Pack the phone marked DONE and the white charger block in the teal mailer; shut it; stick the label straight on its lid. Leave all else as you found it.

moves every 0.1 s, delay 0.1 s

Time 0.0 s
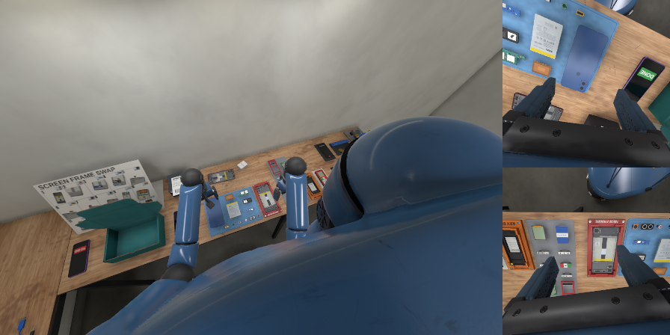C556 R540685335500600500413500450094e540651259 L446690327500600500413500450094e447647248

hold
L493503497500501500500
L481508492500503500500
L471513487500505500500
L464516484500506500496
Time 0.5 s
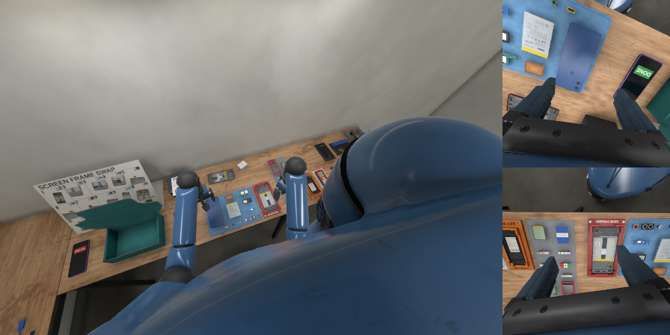C556 R540685335500600500413500450094e540651259 L439693323500600500411500454094e444648245

L461518483500507500500
L460518482500507500500
L461518483500507500500
L461518483500506501500
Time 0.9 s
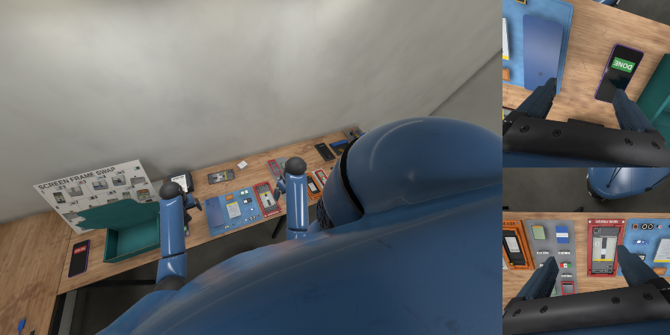C556 R540685335500600500413500450094e540651260 L422701316501600500407501464090e441649239

L464519484500506501500
L469521487500505501497
L479524491500503500500
L491525496
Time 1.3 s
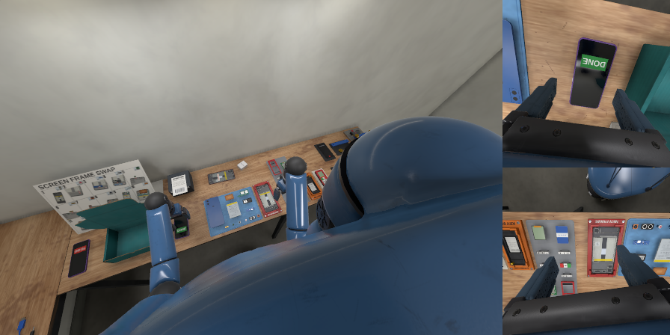C556 R541685335500600500413500450094e540651260 L408711310501600500404501471090e439650237

L498518499
L501507500500500501500
hold
L500499500
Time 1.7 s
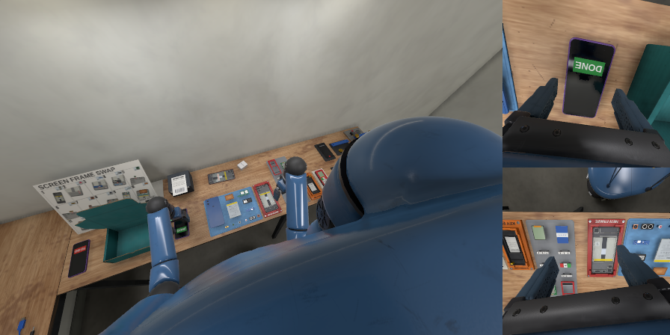C556 R540685335500600500413500450094e540651259 L408716310500600500404500471087e438650237

hold
hold
hold
L500508501
L501516501
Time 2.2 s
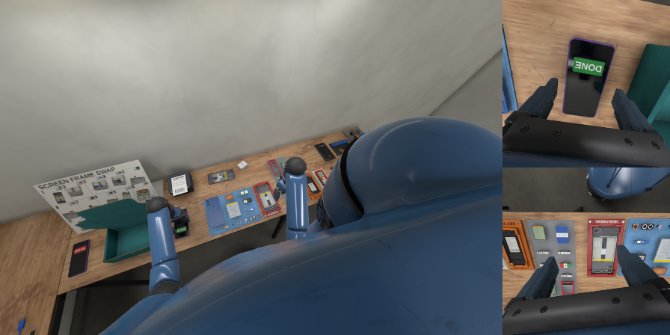C556 R540685335500600500413500450094e540651260 L408716310500600500404500471087e438649237

L501518501
L500516502
L499510501
hold
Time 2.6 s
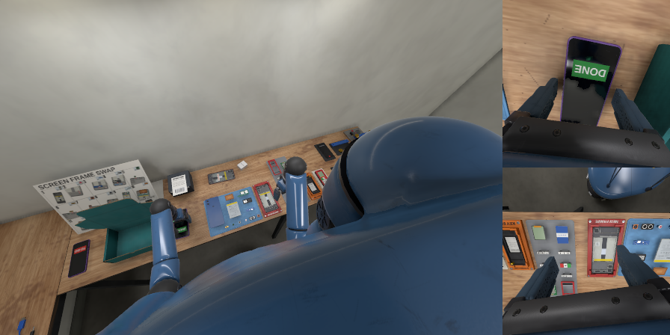C556 R540685335500600500413500450094e540651259 L408723311500600500404500471087e438649239

hold
L501500500500500500460
L500499500500500500460
L500499500500500500460
hold
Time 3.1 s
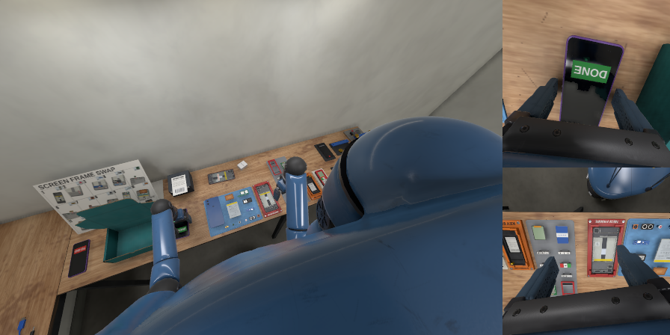C556 R540685335500600500413500450094e540651260 L408724311500600500404500471082e438649239

L500500500500500500460
L500500500500500500490
L500500500500500500490
L500500500500500500490
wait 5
L500485499
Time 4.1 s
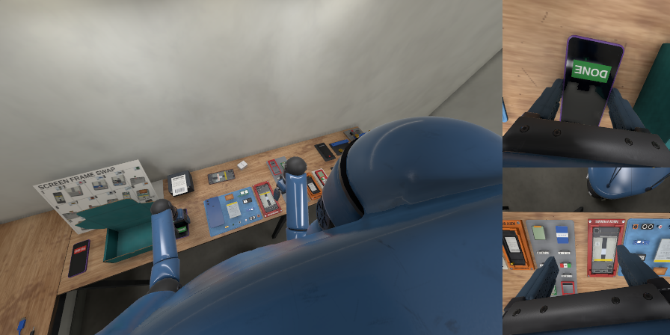C556 R540685335500600500413500450094e540651260 L408724311500600500404500471072e438649239

L500470499
L499461499500499500500
L499459496500497500500
L496467488500492500500
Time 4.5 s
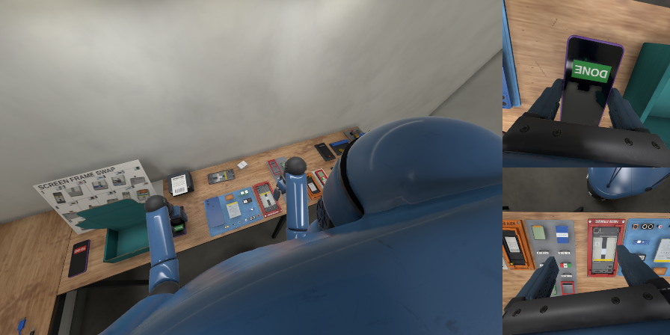C556 R540685335500600500413500450094e540651259 L408708310500600500405500469072e439650236

L492479480500486500500
L490489476500483500500
L490496475500482500500
L489499477500482500500
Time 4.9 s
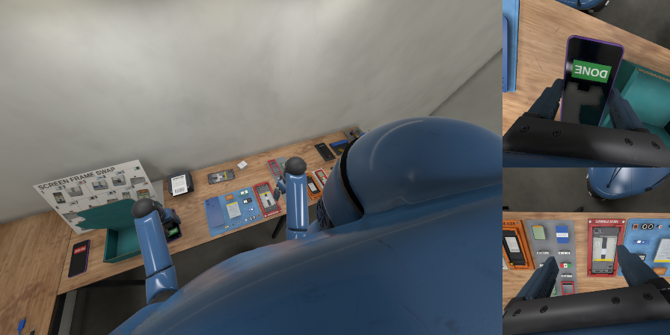C556 R541685335500600500413500450094e540651259 L404702300500600501415500447072e440651229

L489499480499482500500
L487499484499482500500
L486499488500482500500
L484498492500482500500
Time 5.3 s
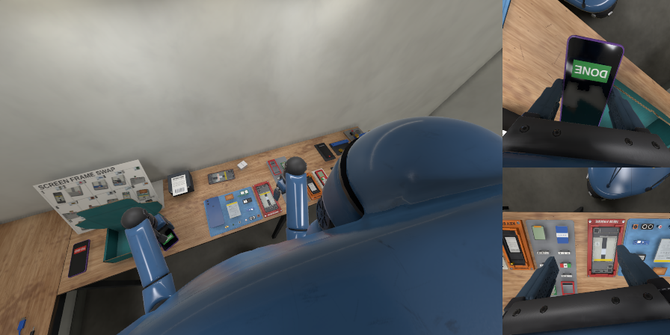C556 R540685335500600500413500450094e540651259 L398702293500600500433500426072e441651226

L483498495500482500500
L482499498500482501500
L482499500500483501500
L482498501500483500500
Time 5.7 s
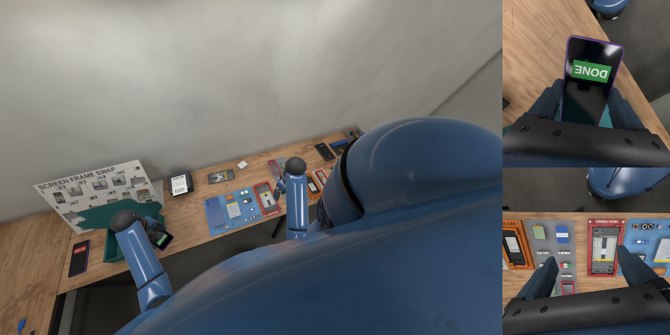C556 R541685335500600500413500450094e540651260 L390702292500600500456500410072e438651228

L481498501500482500500
L481499500500482500500
L481498501500482500500
L482498501500482500500
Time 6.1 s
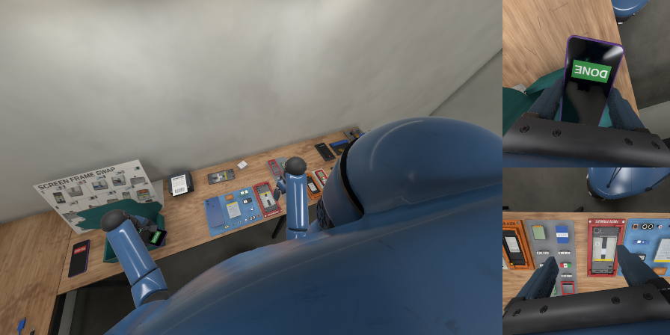C556 R540685335500600500413500450094e540651259 L382702292500600500482500402072e434650232

L482498501500483500500
L482499500500483500500
L481498501500482501500
L481498501500482501500
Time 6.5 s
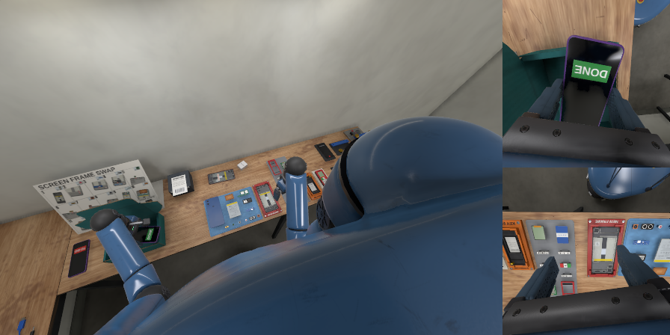C556 R540685335500600500413500450094e540651259 L374701293500600500509500400072e429648235

L482498501500483500500
L485499500500485500500
L488498500500489500500
L494499500500494500500
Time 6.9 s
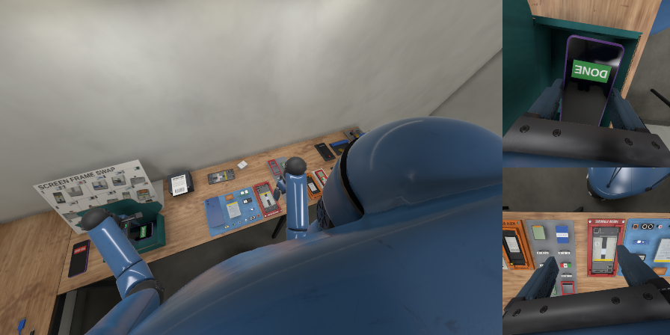C556 R541685335500600500413500450094e540651259 L367701293500600500531500405072e425647238

hold
hold
hold
hold
L500513500
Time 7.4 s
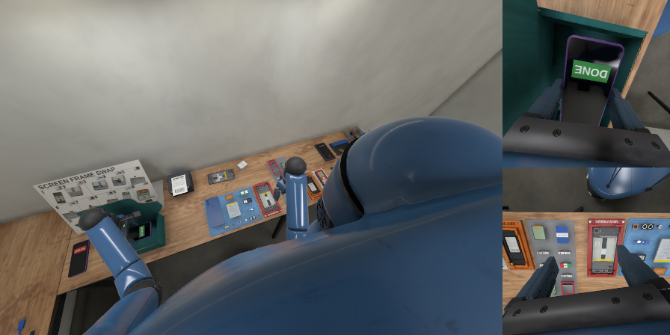C556 R540685335500600500413500450094e540651259 L366701293500600500533500405072e424647238

L500527500
L500534500
L500535500
L501528499
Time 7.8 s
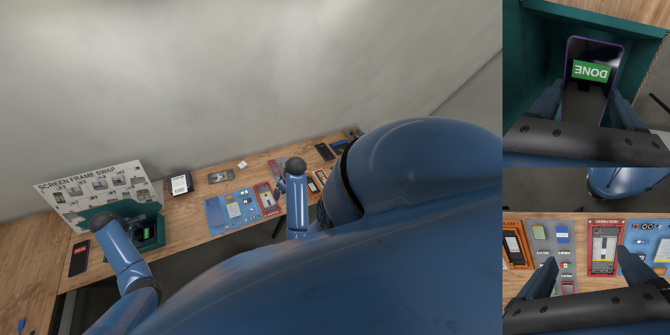C556 R541685335500600500413500450094e540651259 L366715293500600500533500405072e424646239

L501519499
L500514500
L500511500500500500510
hold
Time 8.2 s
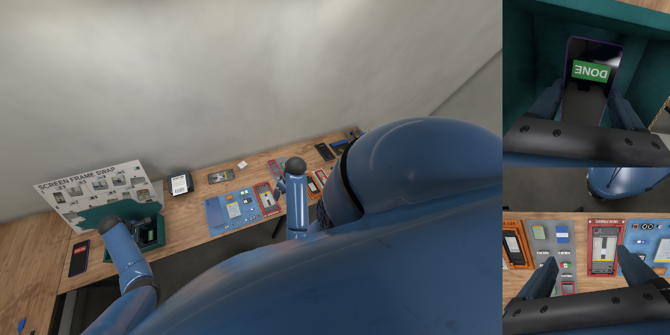C556 R540685335500600500413500450094e540651259 L366723293500600500533500405072e423646239

L500501500
hold
hold
hold
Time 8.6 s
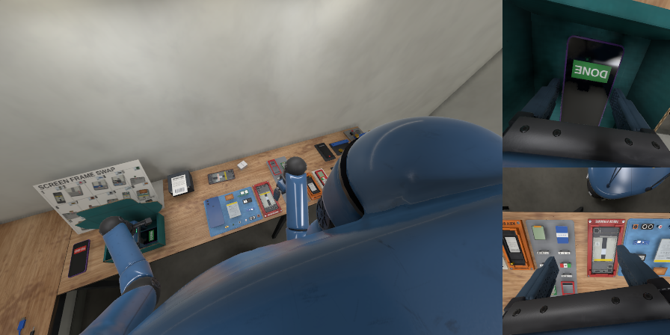C556 R540685335500600500413500450094e540651259 L366723293500600500533500405082e423646240

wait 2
R490503512501499501500 L500485500
R479506525503498502497 L501469500500500500497
R472509533504497503500 L503459500
R469511537504496503500 L506457500500500500482
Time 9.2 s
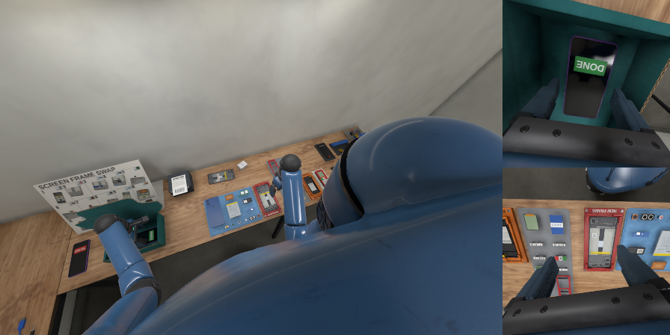C556 R533687345498600504415500448094e541652266 L367712293500600500533500405082e425647238

R468511539504496503500 L516458501
R467510539504496504497 L527462501500500500460
R467510539505497504500 L536469501
R467510540505497503500 L540475501499500499475
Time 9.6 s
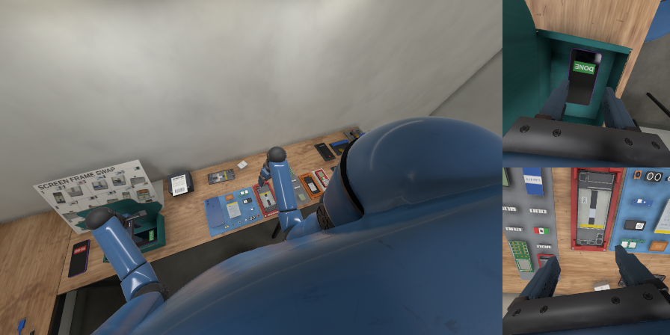C556 R519692362493599509418499443088e538652280 L377695293499600501533501405041e431649234

R467510539505496503500 L536481501
R467510539505496504496 L528486501
R467511540505496504500 L516492500
R467510540505496503500
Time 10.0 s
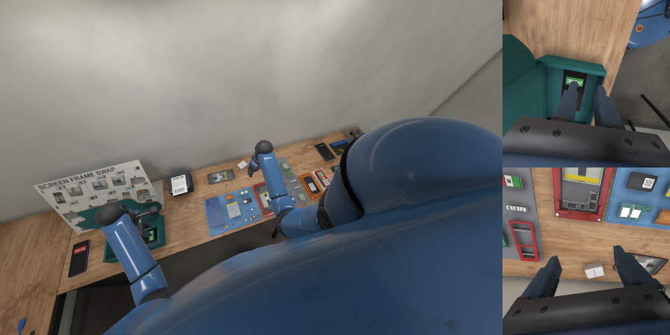C556 R504697379488598515421499439084e533649294 L389689294500600500533500405029e435650232

R467510539505497503500
R467511538504497504497
R470513536504497503500
R474515531504497503500
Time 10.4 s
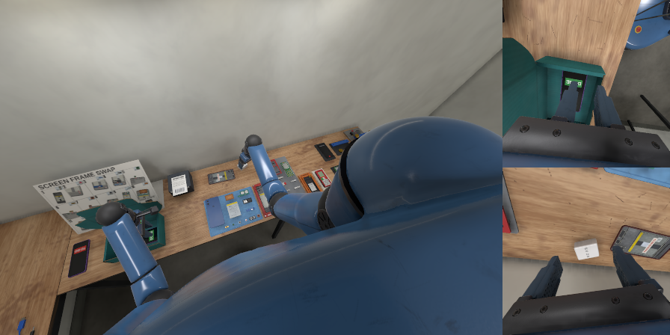C556 R490702395483596520424500435081e527643309 L389689293500600500533500405029e436650232

R485521519503498502500
R495524507
R500516501
hold
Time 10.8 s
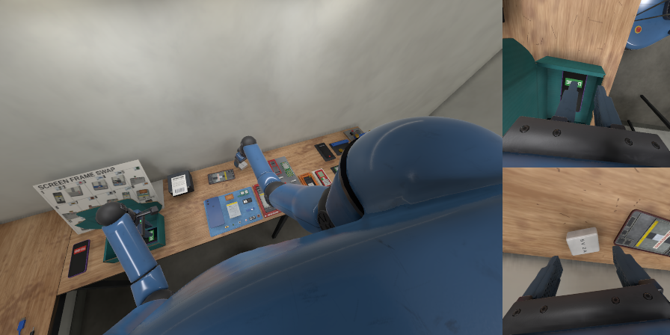C556 R486711400481596522425500434081e524639314 L389689293500600500533500405029e436650232

hold
hold
R501507500
R500514500
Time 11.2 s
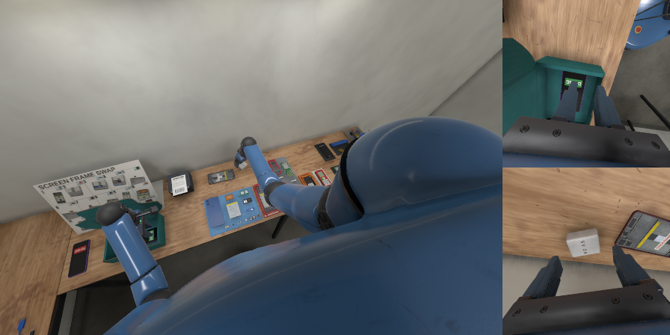C556 R486712401481596522425500434081e524639314 L389689294500600500533500405029e436650232

R500516500
R500516500
R501516500
R500514501
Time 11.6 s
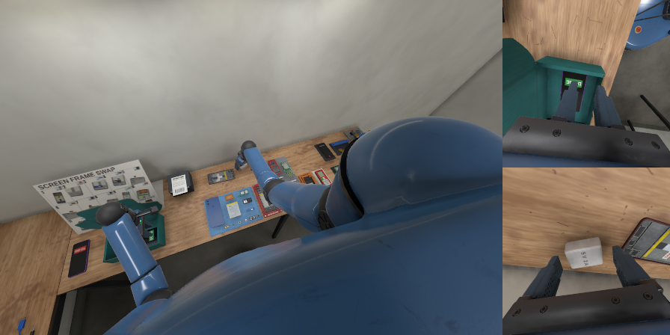C556 R486720401481596522425500433081e523638317 L389689293500600500533500405029e436650232

R500508500
hold
hold
R500499500500499500460
R500500500500499500460
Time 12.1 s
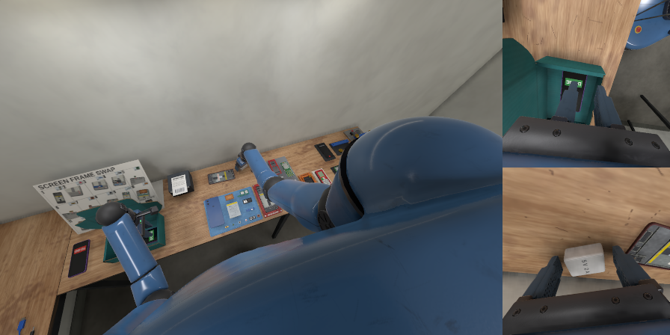C556 R486722401481596522425500433081e523637318 L389689293500600500533500405029e436650232

R500500500500500500460
hold
R500499500500500500460
R500499500500500500460
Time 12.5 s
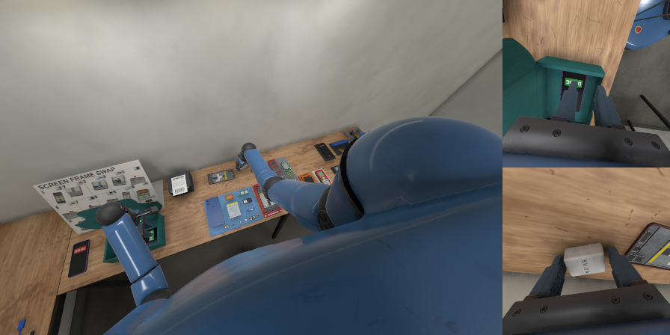C556 R486722401481596522426500433055e523637318 L389689293500600500533500405029e436650232

R500500500500500500490
R500500500500500500490
R500499499500500500490
hold
R500500500
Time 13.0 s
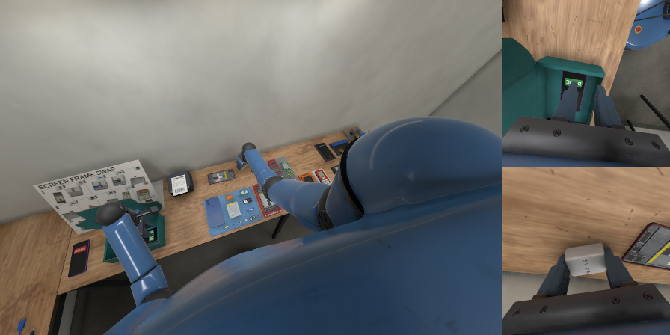C556 R486722401481596522426500433054e523637318 L389689293500600500533500405029e436650232

hold
hold
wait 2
R501484500
R500468499
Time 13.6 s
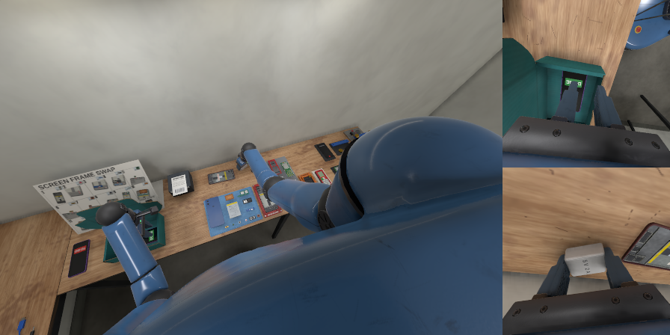C556 R486721401481596522426500433054e523638317 L389689293500600500533500405029e436650232

R499460497500499500500
R498458493500497500500
R495460484500492500500
R491463474500487500500
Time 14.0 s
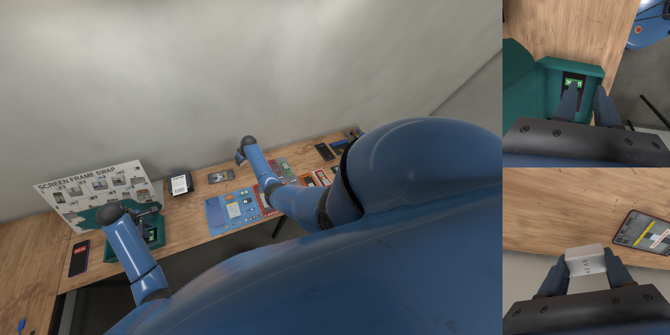C556 R485703399480596522428500431054e525642310 L389689294500600500533500405029e435650232

R489466467500484500500
R488469464499482500500
R488471463499481500500
R488471463499481500500
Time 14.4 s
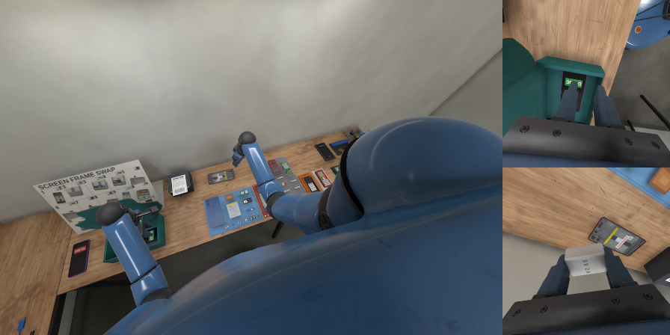C556 R481689384475596516447500415054e527646302 L389689294500600500533499405029e436650232

R488472463500481500500
R488472464500482500500
R490476468499484500500
R492481476499488500500
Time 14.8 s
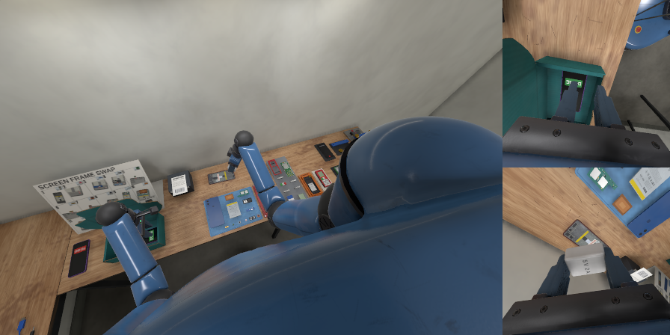C556 R476676369472596509472501404054e527647296 L389689294500600500533500405029e436650232

R495490486499493500500
hold
hold
hold
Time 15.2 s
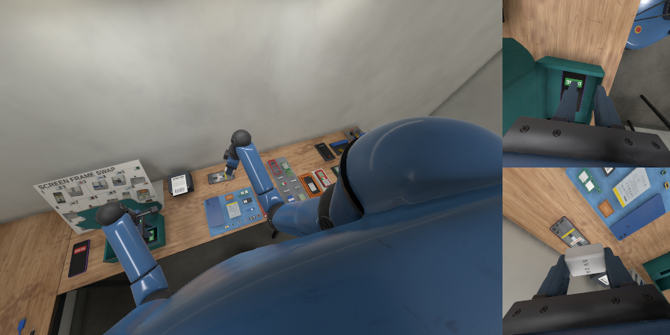C556 R474673364472596506480500402054e526647296 L389689294500600500533500405029e436650232

hold
B499503500
B498508499
L500500499 B498515498
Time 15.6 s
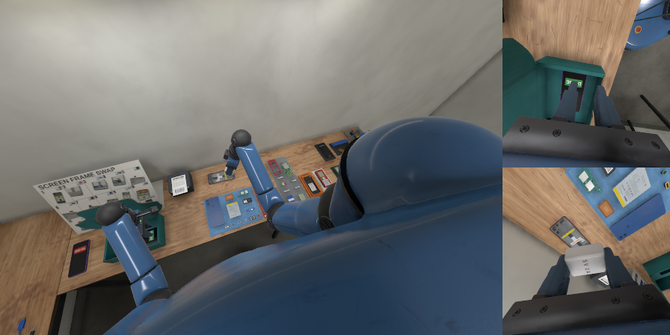C556 R474673364471596505480500402054e525647295 L389689293500600499533499405029e435650231

B497521497
B495526496
B494531496
B494536495
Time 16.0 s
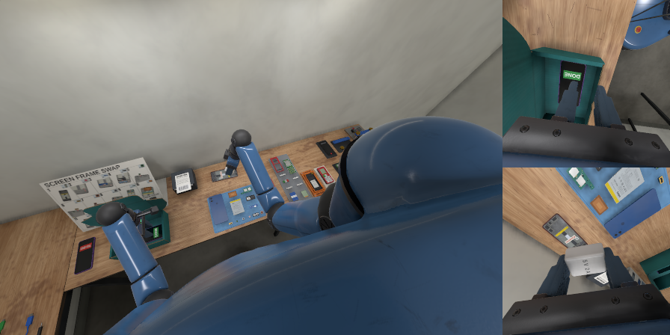C556 R474673364471596505480500402054e525647294 L389689293500600499533499405029e434650230

B493540494
B492544493
B492547493
B491550493
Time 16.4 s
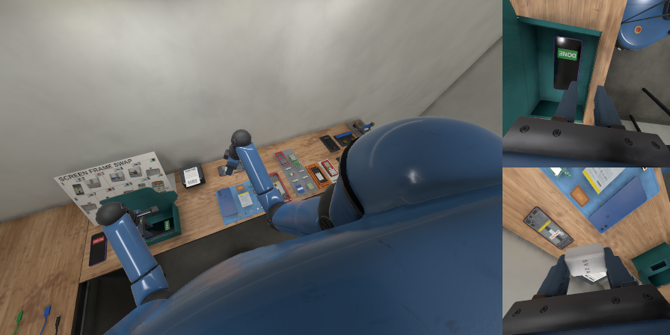C556 R474673364471596506480500402054e524647294 L389689293500600500533499405029e433650230

B491553493
B490554493
B490555492
B490556492
